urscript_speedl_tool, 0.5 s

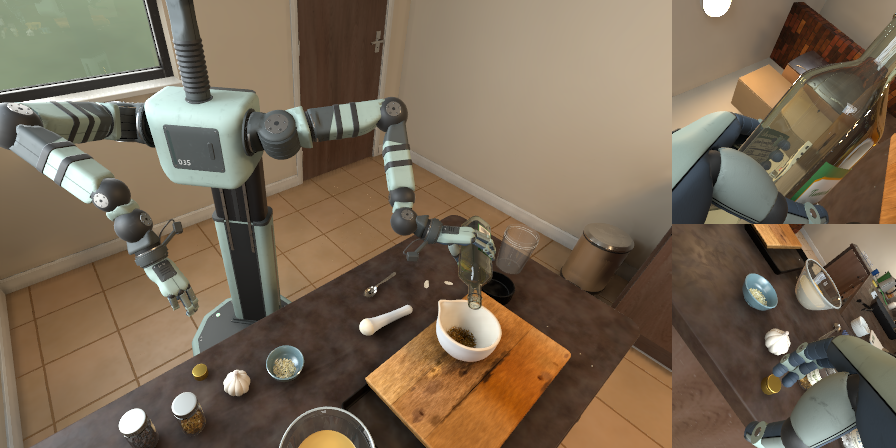R -321 669 542, 1 100 0, 74 -1 -67, 45, tips 13 10 104, 20 67 105, 6 68 105, -8 34 55. L 365 630 657, 66 71 -25, -68 71 21, 56, tips 12 -4 105, 18 -73 106, 3 -71 106, -11 -73 103. Camera 794, 2 62 78, 100 -3 0

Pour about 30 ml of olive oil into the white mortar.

speedl(in_tool([0.000, 0.000, 0.000, 0.00, 0.00, 0.00]), a=5) # right
rq_move(113) # right
set_thumb([0.000, 0.000, 0.000]) # right
set_index([0.000, 0.000, 0.000]) # right
set_middle([0.000, 0.000, 0.000]) # right
set_ring([0.000, 0.000, 0.000]) # right
speedl(in_tool([0.001, -0.006, -0.007, 0.01, -0.03, 0.03]), a=5) # left
rq_move(128) # left
set_thumb([0.000, 0.000, 0.000]) # left
set_index([0.000, 0.000, 0.000]) # left
set_middle([0.000, 0.000, 0.000]) # left
set_ring([0.000, 0.000, 0.000]) # left
